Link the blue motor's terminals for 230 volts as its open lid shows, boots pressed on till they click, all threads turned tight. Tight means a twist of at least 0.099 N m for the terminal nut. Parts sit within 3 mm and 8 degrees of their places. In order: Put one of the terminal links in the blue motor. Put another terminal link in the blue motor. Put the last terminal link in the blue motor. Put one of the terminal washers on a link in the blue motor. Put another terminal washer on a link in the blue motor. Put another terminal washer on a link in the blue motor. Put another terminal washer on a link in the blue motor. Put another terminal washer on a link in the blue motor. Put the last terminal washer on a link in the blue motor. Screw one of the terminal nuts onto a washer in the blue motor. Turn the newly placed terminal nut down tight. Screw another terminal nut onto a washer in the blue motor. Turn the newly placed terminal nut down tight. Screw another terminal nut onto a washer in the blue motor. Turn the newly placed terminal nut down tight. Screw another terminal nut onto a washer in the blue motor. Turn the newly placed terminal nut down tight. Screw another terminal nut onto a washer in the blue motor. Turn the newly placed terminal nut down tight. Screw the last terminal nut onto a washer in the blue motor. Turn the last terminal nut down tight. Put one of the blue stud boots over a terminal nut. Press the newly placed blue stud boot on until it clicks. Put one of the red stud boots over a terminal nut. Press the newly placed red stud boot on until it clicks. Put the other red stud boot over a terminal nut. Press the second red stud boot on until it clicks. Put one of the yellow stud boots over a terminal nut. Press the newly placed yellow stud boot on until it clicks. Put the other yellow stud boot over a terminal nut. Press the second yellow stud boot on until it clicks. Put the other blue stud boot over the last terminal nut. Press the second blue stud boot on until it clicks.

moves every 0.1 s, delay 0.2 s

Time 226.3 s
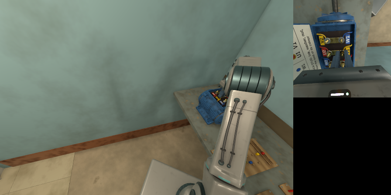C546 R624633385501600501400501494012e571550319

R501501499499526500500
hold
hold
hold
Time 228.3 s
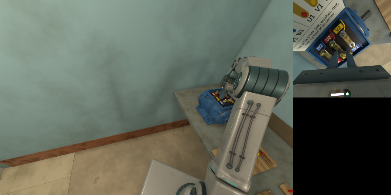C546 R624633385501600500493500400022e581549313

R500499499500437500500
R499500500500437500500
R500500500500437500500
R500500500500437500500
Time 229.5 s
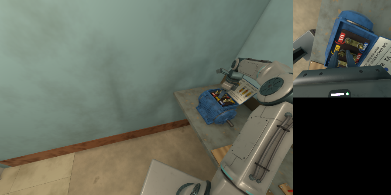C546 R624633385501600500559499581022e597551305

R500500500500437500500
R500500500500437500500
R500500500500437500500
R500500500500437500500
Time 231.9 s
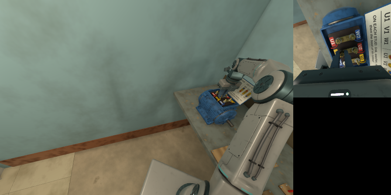C546 R624633386501600501599499484012e589549309

R500501498500563500500
R500501498500563500500e490500506
R500501498499563500500
R500501498500563500500
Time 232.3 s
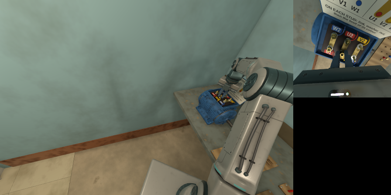C546 R624633385501600501548500412012e584549311

R500501499500563500500
R500501499500563500500
R500501499500563500500
R500501499500564500500
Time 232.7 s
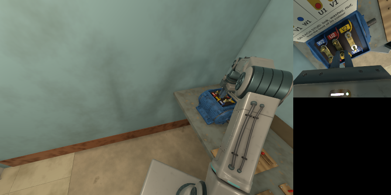C546 R624633385501600501452501412012e578549315

R500501499500564500500
R500501499500563500500
R500501499500563500500
R500501499500563500500
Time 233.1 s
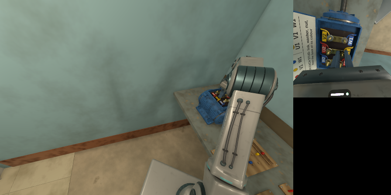C546 R624633385501600501404501473012e573550318

R501501499500550500500
R501501499499526500500
hold
hold
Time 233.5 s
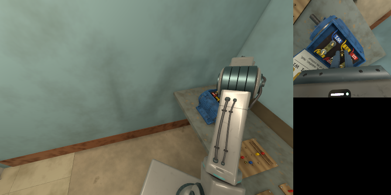C546 R624633385500600501412500547012e569552321

hold
R501501500500499500510
hold
hold
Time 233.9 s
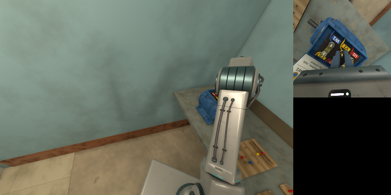C546 R624633385500600500413500549013e569552321

hold
R500499500500487499500
R500499500500463500500
R500500499500444500500
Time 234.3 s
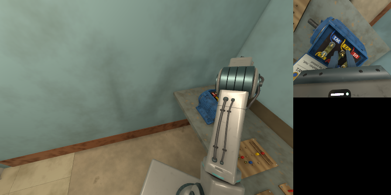C546 R624633385500600500412500548022e569552321

R500500499500437500500
R500500500500437500500
R500499501500437500500
R500500500499437500500
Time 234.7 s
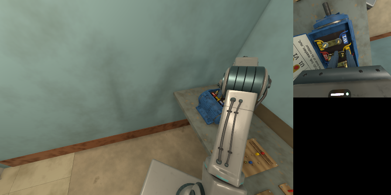C546 R624633385501600500404501473022e574550317

R499500500499437500500
R499500500500437501500e516498491
R500500500500437501500
R501500499500437500500
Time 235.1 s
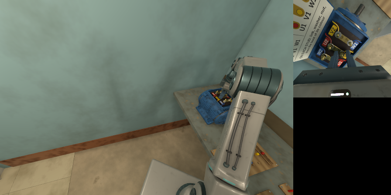C546 R624633385501600500461500408022e579549314

R500500500500436500500
R499500500500437500500
R500500500500437500500
R500500500500437500500
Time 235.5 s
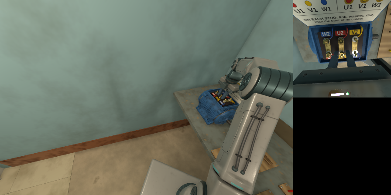C546 R624633385501600500548500412022e585549311

R500499500499437500500
R500500500499437500500
R500500500500437500500
R500500500500437500500
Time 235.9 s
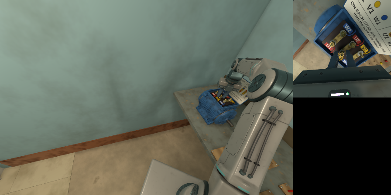C546 R624633385501600500598499482022e590549308

R500500500500437500500
R500500500500436500500e517506492
R500500500500436500500
R500500499500437500500
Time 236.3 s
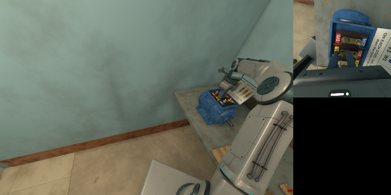C546 R624633385501600500575499566022e596551305

R500500500500437500500
R500500500500437500500
R500500500500437500500
R500500500500437500500
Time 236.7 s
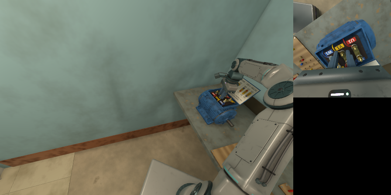C546 R624633385501600501484500599022e602553303

R500499500500437500500
R500500500500450500478
R500500500500474500500
hold
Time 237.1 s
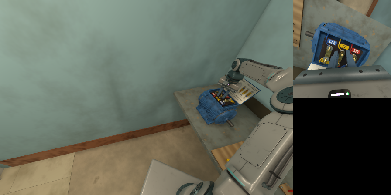C546 R624633385501600500420500560022e607556301

hold
R500500500500514500500
R500500500500537500500
R500500500500555500500
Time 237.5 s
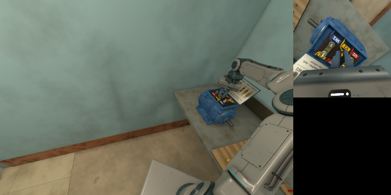C546 R624633385501600500413500550013e606556301

R500500500500562500500
R500500499500563500500e489493505
R500501499500563500500
R500501499499563500500
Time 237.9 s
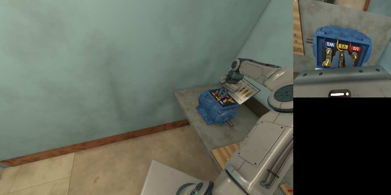C546 R624633385501600501472500596012e602553303

R500501499499563500500
R500501499499563500500
R500501499500563500500
R500501499500563500500
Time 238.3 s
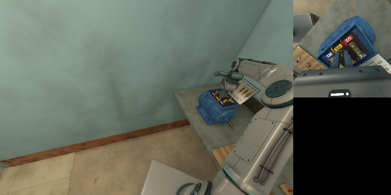C546 R624633385501600500557499582012e596551305

R500501499500563500500
R500501499499563500500
R500501498499563500500
R500501498500563500500
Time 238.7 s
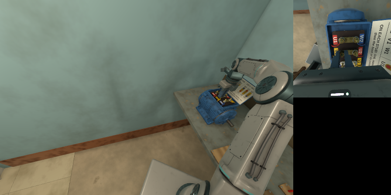C546 R624633386501600501600499507012e590549308

R500501498500563500500e490499506
R500501498500563500500
R500501498500563500500
R500501499500563500500
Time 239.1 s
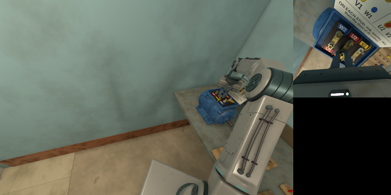C546 R624633385501600501568500426012e585549310

R500501499500563500500
R500501499500563500500
R500501499500563500500
R500501499500563500500
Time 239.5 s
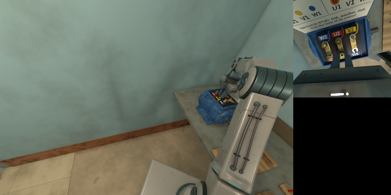C546 R624633385501600501485501401012e580549314

R500501499500563500500
R500501499500563500500
R500501499500563500500
R500501499500563500500
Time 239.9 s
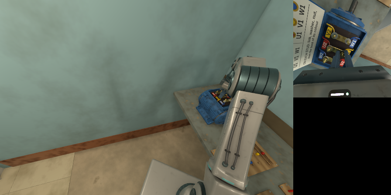C546 R624633385501600500414501450012e574550317

R501501499500563500500
R501501499500550500500
R501501499500526500500
hold
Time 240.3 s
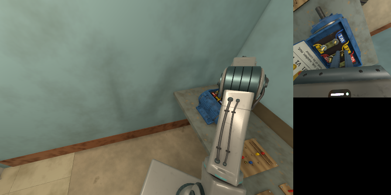C546 R624633385500600501406500535012e570552320

hold
R501501499499500499510
hold
hold
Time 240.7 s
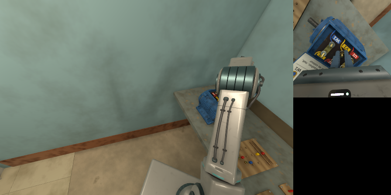C546 R624633385500600501411500546013e569552321

R501501499500500500500
hold
hold
R500500501500500500500
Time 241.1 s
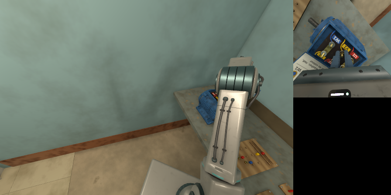C546 R624633385501600500412501547023e569552321

hold
hold
hold
R499493500
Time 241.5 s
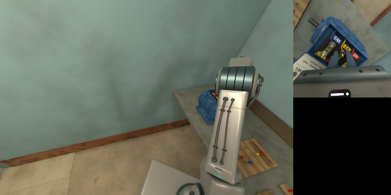C546 R624634385501600500412500547023e569552321

R500485498
R501476492500498500500
R503473482500495500500
R505477467500490500500
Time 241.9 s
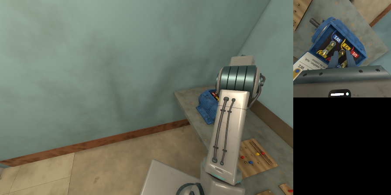C546 R624628384501600500411500546023e569550319

R507486453500486500500e500469468
R509497446500482500500e502470465
R509506445500478500500e503474467
R508513447499474500500e505480471
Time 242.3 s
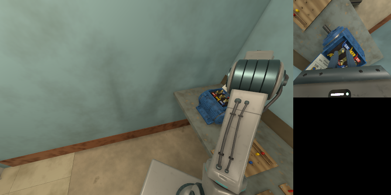C546 R627622367501600501404501529023e568538307

R507518448499472500500
R508522450499470501500
R508525451500468501500
R508528453500467500500
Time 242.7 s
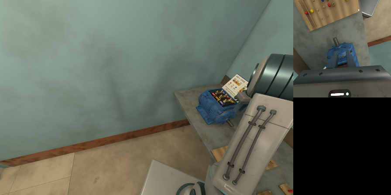C546 R631629346501600500401501490023e571531295

R507531454500467500500
R506534456499467500500
R507536458499467500500
R506538460500468500500
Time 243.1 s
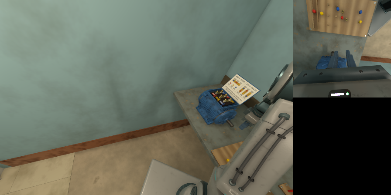C546 R634642327500600500416500446023e576529289

R506540463500470501500
R505543467500473501500
R504544471500476500500
R503541478500480500500
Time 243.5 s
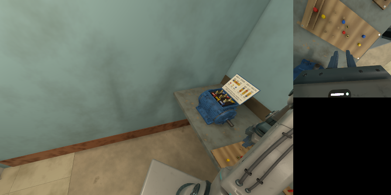C546 R636659312500600500446500416023e587532286

R502535486500483500500
R501527493500488500500
R500518497500492500500
R500509499
